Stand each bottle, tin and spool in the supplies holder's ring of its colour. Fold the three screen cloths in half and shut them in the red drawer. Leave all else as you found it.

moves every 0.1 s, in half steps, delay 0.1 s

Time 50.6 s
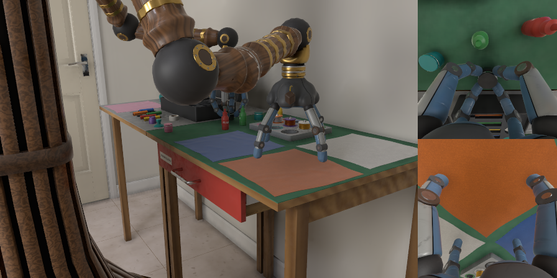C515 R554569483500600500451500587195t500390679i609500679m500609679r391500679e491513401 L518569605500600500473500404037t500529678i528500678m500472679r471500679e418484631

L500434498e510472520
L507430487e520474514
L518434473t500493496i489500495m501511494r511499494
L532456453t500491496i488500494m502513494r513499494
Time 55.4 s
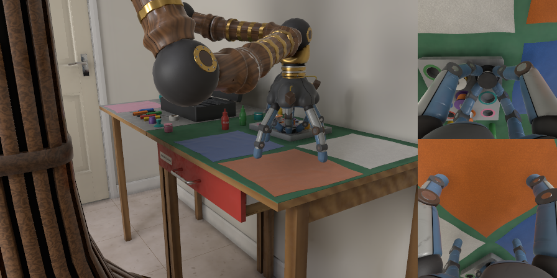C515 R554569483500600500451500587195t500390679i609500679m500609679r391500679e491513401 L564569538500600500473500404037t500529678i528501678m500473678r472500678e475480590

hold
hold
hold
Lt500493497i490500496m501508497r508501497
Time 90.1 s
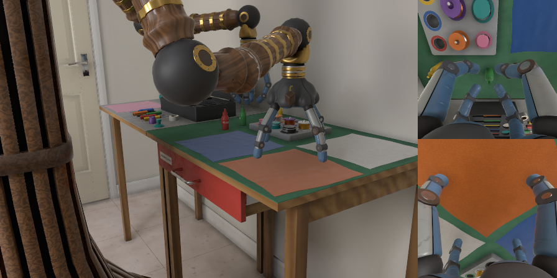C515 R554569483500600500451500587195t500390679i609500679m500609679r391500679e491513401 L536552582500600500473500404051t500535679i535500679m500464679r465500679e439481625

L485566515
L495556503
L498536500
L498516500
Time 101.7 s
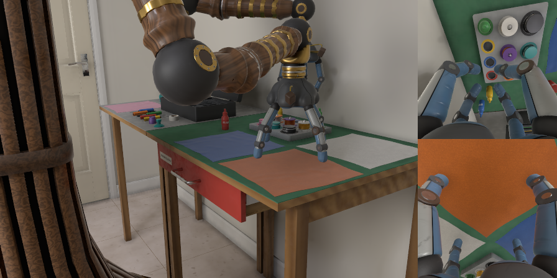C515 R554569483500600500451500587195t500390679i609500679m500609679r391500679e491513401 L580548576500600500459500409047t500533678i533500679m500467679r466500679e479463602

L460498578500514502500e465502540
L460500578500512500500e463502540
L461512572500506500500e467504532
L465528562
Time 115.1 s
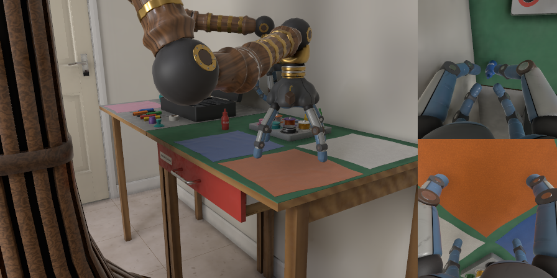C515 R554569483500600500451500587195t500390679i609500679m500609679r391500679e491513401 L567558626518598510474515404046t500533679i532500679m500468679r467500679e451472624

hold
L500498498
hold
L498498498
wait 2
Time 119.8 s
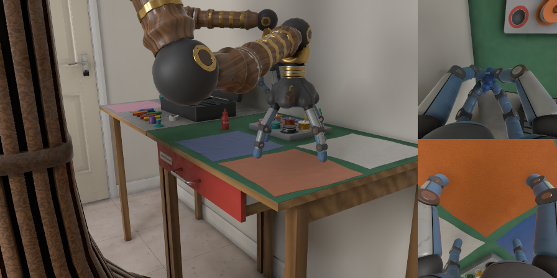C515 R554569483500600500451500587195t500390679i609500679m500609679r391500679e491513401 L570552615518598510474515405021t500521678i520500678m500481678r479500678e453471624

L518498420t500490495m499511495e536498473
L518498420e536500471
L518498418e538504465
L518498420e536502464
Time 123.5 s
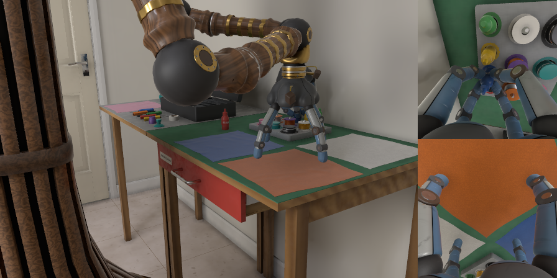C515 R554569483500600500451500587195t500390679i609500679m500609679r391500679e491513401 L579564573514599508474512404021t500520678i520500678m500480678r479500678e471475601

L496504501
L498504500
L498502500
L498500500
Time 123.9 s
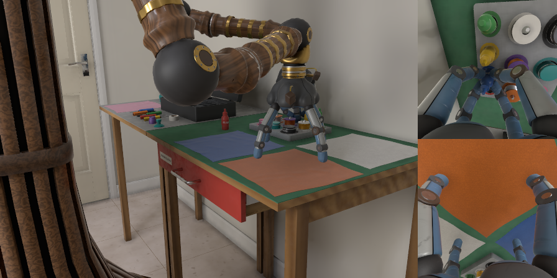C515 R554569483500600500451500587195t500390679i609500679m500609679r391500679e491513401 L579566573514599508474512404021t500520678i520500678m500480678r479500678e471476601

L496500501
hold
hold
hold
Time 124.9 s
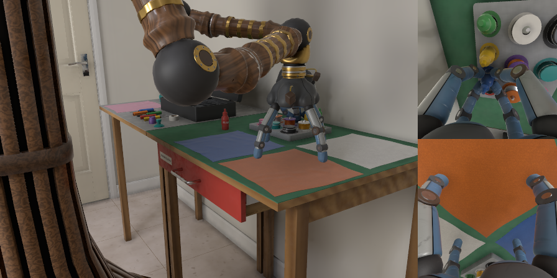C515 R554569483500600500451500587195t500390679i609500679m500609679r391500679e491513401 L579566573514599508474512404024t500522678i522500678m500478678r477500678e471476600

Lt500507501i508500501m500492501r493500501
Lm500492501
Lt500505501i506500501
Lt500502500r497500500
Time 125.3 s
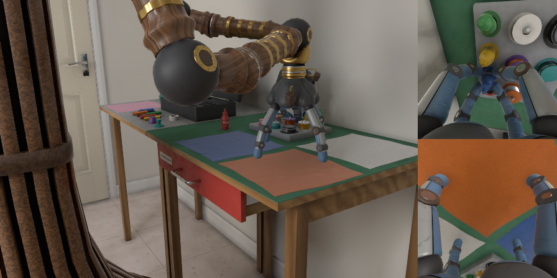C515 R554569483500600500451500587195t500390679i609500679m500609679r391500679e491513401 L579566573514599508474512404035t500528678i527500678m500473678r473500678e471476600

hold
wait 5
L498490500
L498480500
L498466502e504484511
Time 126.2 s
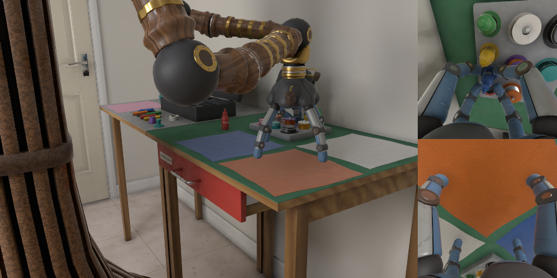C515 R554569483500600500451500587195t500390679i609500679m500609679r391500679e491513401 L579566573514599508474512404042t500531679i531500679m500469679r469500679e471476601

L496454501e503480515
L494440501e503478517
L487434502e498480520
L461448500e477494532
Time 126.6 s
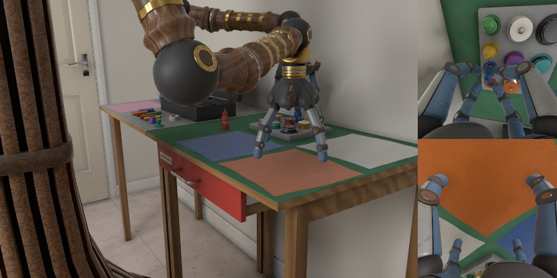C515 R554569483500600500451500587195t500390679i609500679m500609679r391500679e491513401 L579558573515599508474512404042t500531679i531500679m500469679r469500679e471472605

L435466499498500502500e458510538
L418484500497500504500e448520536
L414496501496500507500e449520531
L413502499494500511500e450522525
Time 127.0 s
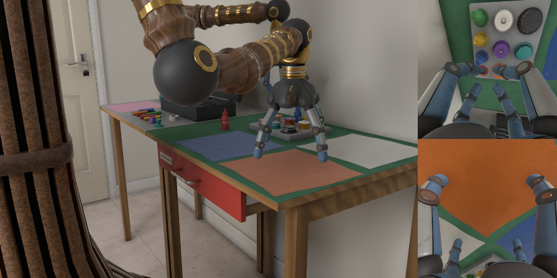C515 R554569483500600500451500587195t500390679i609500679m500609679r391500679e491513401 L567548573515599507474511404042t500531679i531500679m500469679r469500679e462474613

L413502499494500511500e449520522
L413504499494500511500e447520520
L412502501494500511500e447520520
L410502500496500511500e447520518
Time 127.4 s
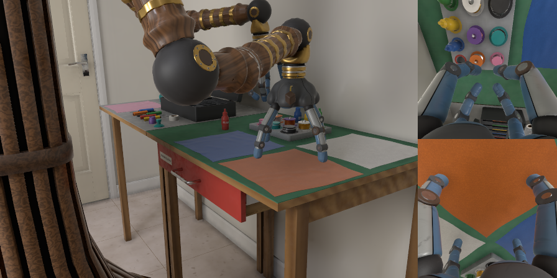C515 R554569483500600500451500587195t500390679i609500679m500609679r391500679e491512401 L548548574508600504473506404042t500531679i531500679m500469679r469500679e449479620

L413502499496500509500e448518516
L413502499496500509500e444516515
L413504499496500507500e440518513
L417514498497500505500e439520508
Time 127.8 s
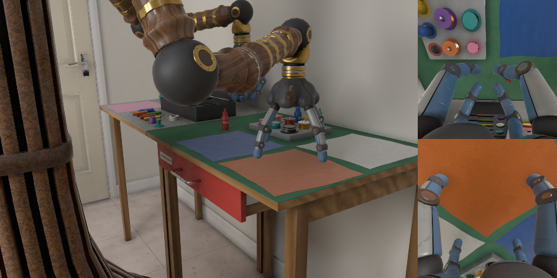C515 R554569483500600500451500587195t500390679i609500679m500609679r391500679e491513401 L529549574503600501472501404042t500531679i531500679m500469679r469500679e436483624

L427528498e442520505
L453548499e460522494
L480564500e482520488
L494562499e495516487
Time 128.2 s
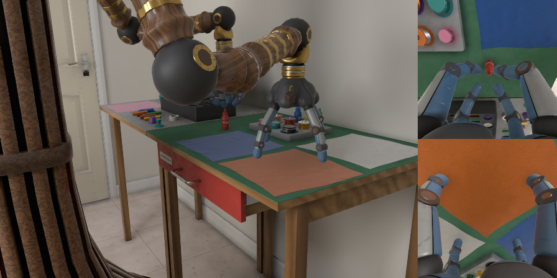C515 R554569483500600500451500587195t500390679i609500679m500609679r391500679e491513401 L515553574501600499472500404042t500531679i531500679m500469679r469500679e423488625

L498550498e498514487
L498532500e500510492
L496520499e499506496
L496508499
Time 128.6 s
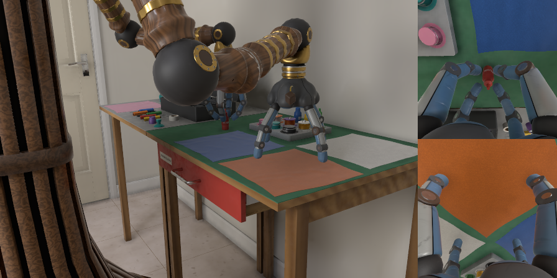C515 R554569483500600500451500587195t500390679i609500679m500609679r391500679e491513401 L514566574500600499473499404042t500531679i531500679m500469679r469500679e421491623

hold
hold
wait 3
L500500498
hold
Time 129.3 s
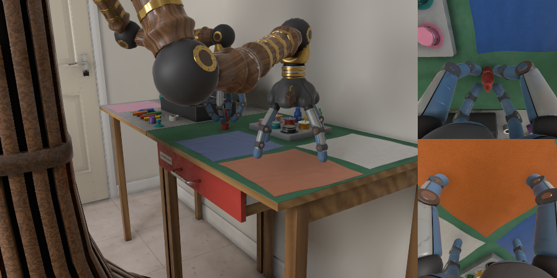C515 R554569483500600500451500587195t500390679i609500679m500609679r391500679e491513401 L513568574500600499472499404042t500531679i531500679m500469679r469500679e421492623

L498498500
hold
hold
Lt500495500i494500500m500506500r505500500
Lt500489500i489500500m500511500r511500500
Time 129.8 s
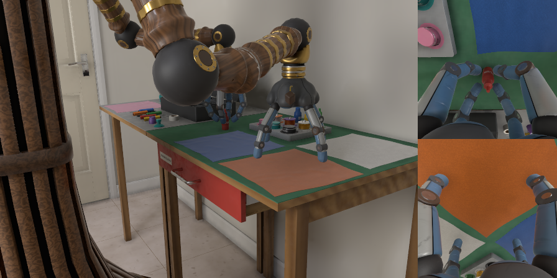C515 R554569483500600500451500587195t500390679i609500679m500609679r391500679e491513401 L514568574500600499472499404041t500530679i531500679m500469679r469500679e421492623

Lt500489500i487500500m500512500r512500500
Lt500488500i487500500m500513500r512500500
Lt500499499i497500498m500503498r502500498
Lt500496496i493500494m500508494r506500495
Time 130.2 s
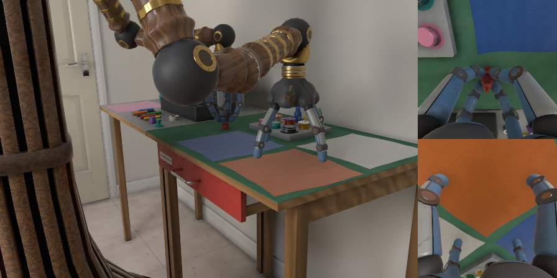C515 R554569483500600500451500587195t500390679i609500679m500609679r391500679e491513401 L514567574500600499472499404021t500520680i520500681m500479681r479500681e421492623

Lt500492494i488500491m500513491r512500492
Lt500490495i486500492m500514492r514500493
Lt500491495i487500493r513500493
hold
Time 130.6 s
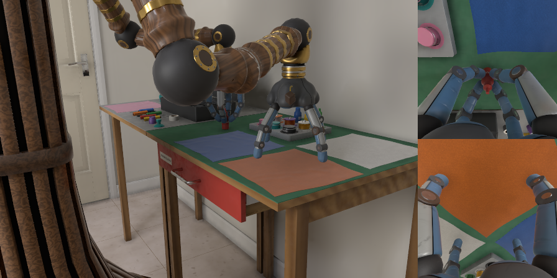C515 R554569483500600500451500587195t500390679i609500679m500609679r391500679e491513401 L514568574500600499472499404020t500520678i519500678m500480678r479500678e421492623

hold
hold
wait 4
L498490500
L498478500
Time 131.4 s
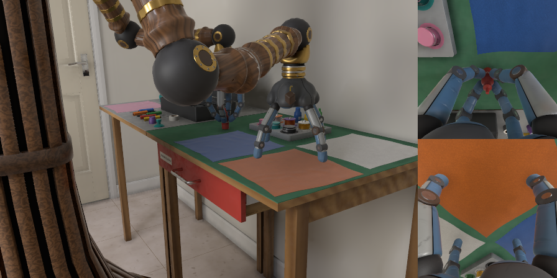C515 R554569483500600500451500587195t500390679i609500679m500609679r391500679e491513401 L514568574500600499472499404020t500520678i519500678m500480678r480500678e421492623

L498462500
L500448500
L512436502e524476515
L527434506e538470514
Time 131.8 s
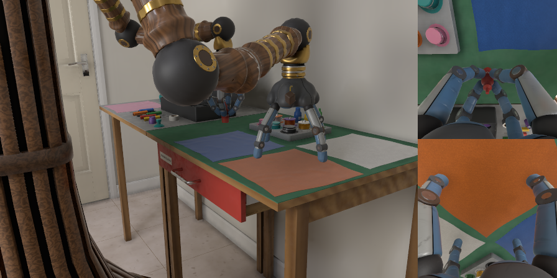C515 R554569483500600500451500587195t500390679i609500679m500609679r391500679e491513401 L514562574500600499472499404020t500520678i519500678m500480678r480500678e422490624

L551454510e555472503
L573478515e566476495
L582492517e571476490
L584498519e570476486
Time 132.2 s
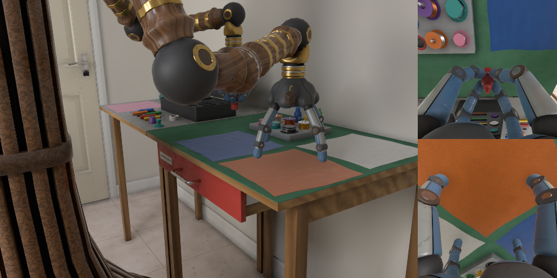C515 R554569483500600500451500587195t500390679i609500679m500609679r391500679e491513401 L525550576500600499472499404020t500520678i519500678m500480678r480500678e433484625

L582498518e569474483
L582498519e569472481
L582498519503500496500e570472477
L582500519e569470473
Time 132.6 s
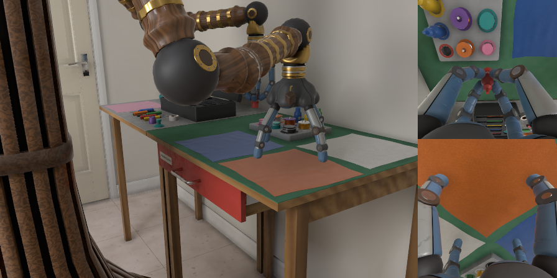C515 R554569483500600500451500587195t500390679i609500679m500609679r391500679e491513401 L544550579499600499473499404020t500520678i519500678m500480678r480500678e448478621

L584498519e569468469
L582500520e570468465
L576510519e565474460
L564524515e558482457
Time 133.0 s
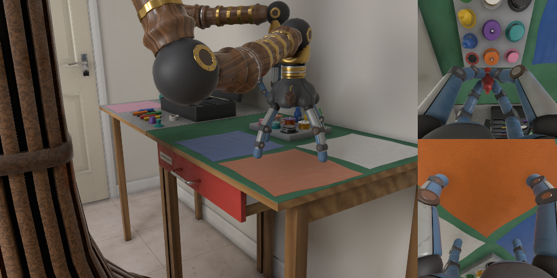C515 R554569483500600500451500587195t500390679i609500679m500609679r391500679e491512401 L563550583499600500473500404020t500520678i519500678m500480678r480500678e464471614

L539540510
L511548506
L497540504
L495526503
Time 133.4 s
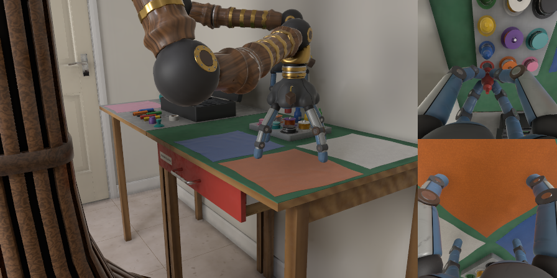C515 R554569483500600500451500587195t500390679i609500679m500609679r391500679e491513401 L573557585499600500473499404020t500520678i519500678m500480678r480500678e472470606

Lt500491495i488501494r512500494
L498502502
hold
hold
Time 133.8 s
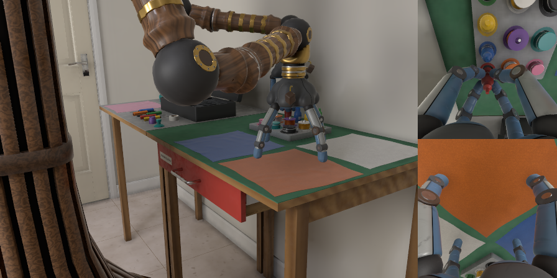C515 R554569483500600500451500587195t500390679i609500679m500609679r391500679e491513401 L573562585500600500473500404020t500520678i520500678m500480678r480500678e471471605

hold
hold
L494498501
hold
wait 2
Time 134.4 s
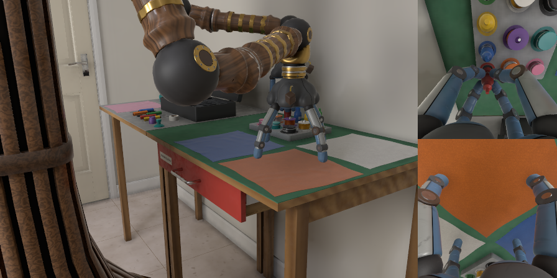C515 R554569483500600500451500587195t500390679i609500679m500609679r391500679e491513401 L573562585500600500473500404020t500520678i520500678m500480678r480500678e471472605

hold
L498498500
L498500500500498500500
L498502500
L498504500500500500500
L498504500
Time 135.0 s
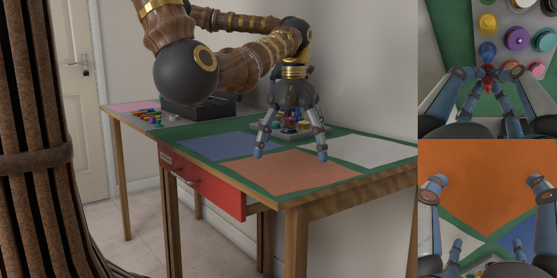C515 R554569483500600500451500587195t500390679i609500679m500609679r391500679e491513401 L573562585500600500473500404020t500520678i520500678m500480678r480500678e471472605

L496504499
L496504501
L498504502
L498504500
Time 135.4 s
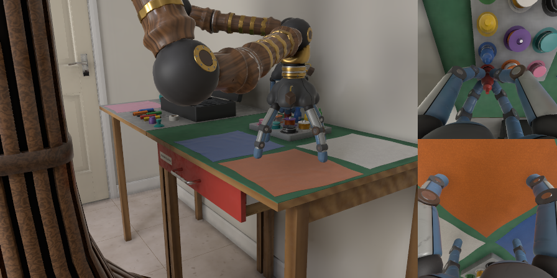C515 R554569483500600500451500587195t500390679i609500679m500609679r391500679e491513401 L573564585500600500473500404020t500520678i520500678m500480678r480500678e472472604

L496504499
L496504501
L498504502
L498504502
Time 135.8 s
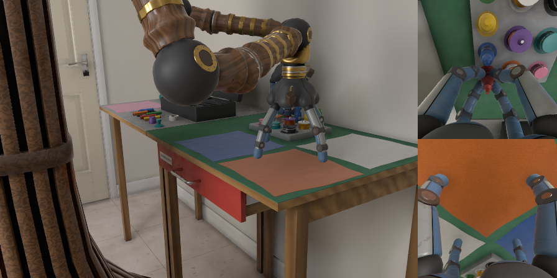C515 R554569483500600500451500587195t500390679i609500679m500609679r391500679e491513401 L573565585500600500473500404020t500520678i520500678m500480678r480500678e472473604

L498504502
hold
hold
hold
L496500499t500495497i494500497m500507496r506501497
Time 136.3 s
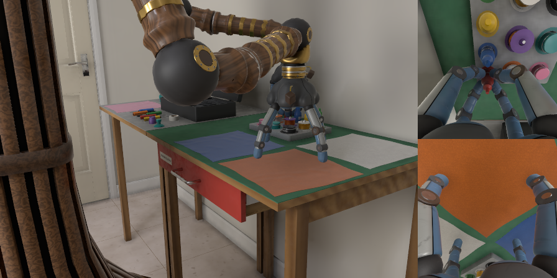C515 R554569483500600500451500587195t500390679i609500679m500609679r391500679e491513401 L573566585500600500473500404020t500520678i520500678m500480678r480500678e472473603

Lt500499500i499500500m500501500r501500500
Lt500501500i501500500m500499500r499500500
Lt500502500i502500500m500498500r498500500
Lt500502499i502500499r498500499
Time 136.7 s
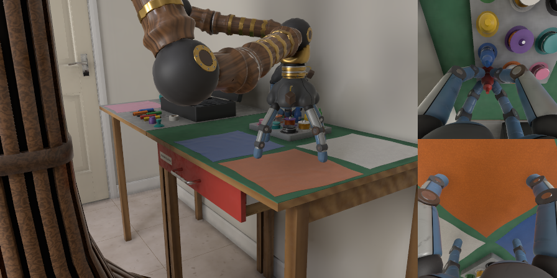C515 R554569483500600500451500587195t500390679i609500679m500609679r391500679e491513401 L573566585500600500473500404023t500521678i521500679m500479679r478500678e472473603

Lt500503500i503500500m500497500r497500500
Lt500508500i509500500m500491500r491500500
Lt500508501i509500501m500491500r492500501
Lt500506501
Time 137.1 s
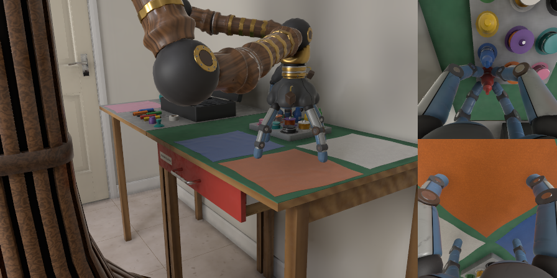C515 R554569483500600500451500587195t500390679i609500679m500609679r391500679e491513401 L573566585500600500473500404035t500528678i527500678m500473678r472500678e472473603

Lr497500501
Li502500500
Lt500501500
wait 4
L498490502
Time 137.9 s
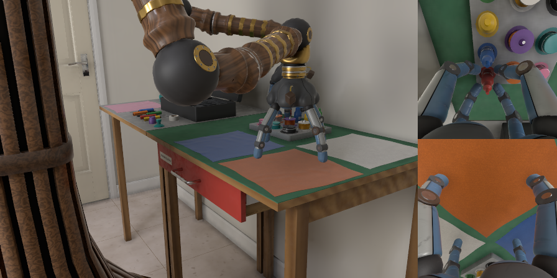C515 R554569483500600500451500587195t500390679i609500679m500609679r391500679e491513401 L573566585500600500473500404044t500532679i532500679m500468678r468500679e472473603

L498480502
L498464502e506482509
L496454499e507478514
L496446499
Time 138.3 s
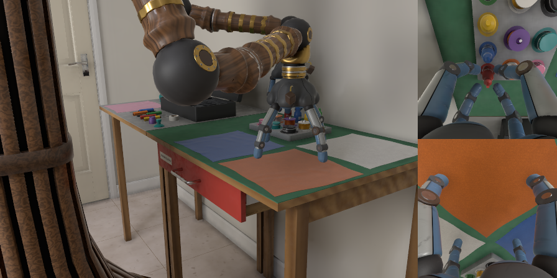C515 R554569483500600500451500587195t500390679i609500679m500609679r391500679e491513401 L573561585500600501473501404044t500532679i532500679m500468678r468500679e471471605

L496442499
L494440501
L486442499500502502500
L472452496500514502500
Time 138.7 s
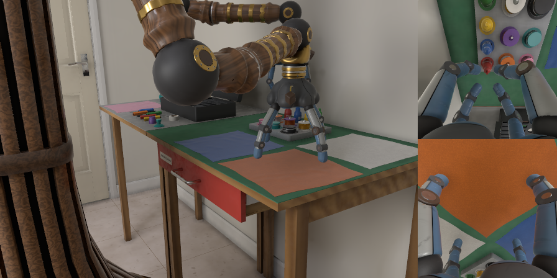C515 R554569483500600500451500587195t500390679i609500679m500609679r391500679e491513401 L572548585501600500473501404044t500532679i532500679m500468678r468500679e471468609

L456464493498528502500e477490532
L447478491498536502500
L442488493500536502500
L443494491500534502500
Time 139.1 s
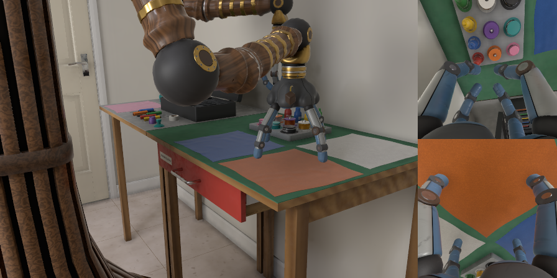C515 R554569483500600500451500587195t500390679i609500679m500609679r391500679e491513401 L563541583500600500453500412044t500532679i532500679m500468678r468500679e465467617

L449494492500530502500
L462494494498522502500
L475498495498514502500e490496510
L486500497500508502500
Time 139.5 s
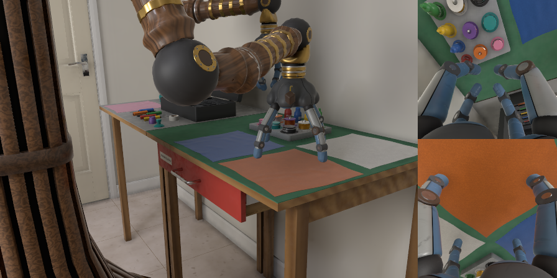C515 R554569483500600500451500587195t500390679i609500679m500609679r391500679e491513401 L553540582500600500437500423044t500532679i532500679m500468678r468500679e457468622

hold
hold
L498498500
hold
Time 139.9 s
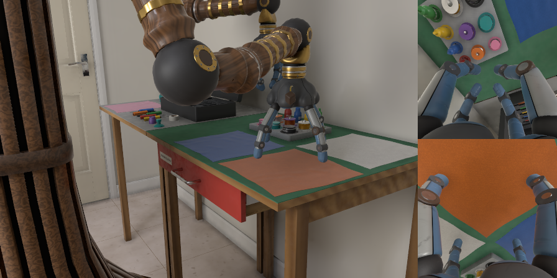C515 R554569483500600500451500587195t500390679i609500679m500609679r391500679e491513401 L553541582499600500435500424044t500532679i532500679m500468678r468500679e457468623

hold
E493499
E473495
E442489
E409482
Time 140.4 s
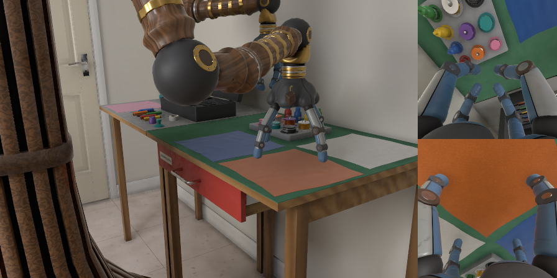C515 R554569483500600500451500587195t500390679i609500679m500609679r391500679e491513401 L553540582499600500435499424044t500532679i532500679m500468678r468500679e457468623

E381477
E363474
E356472
E361473
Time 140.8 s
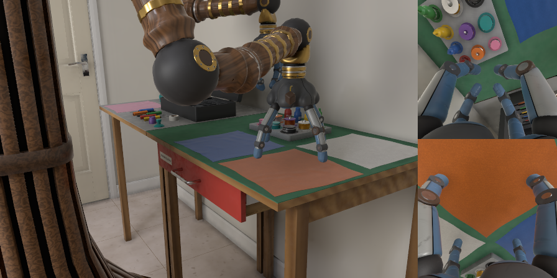C515 R554569483500600500451500587195t500390679i609500679m500609679r391500679e491513401 L553540582499600500435499424044t500532679i532500679m500468678r468500679e457468623

E377476
E404482
E438488
hold
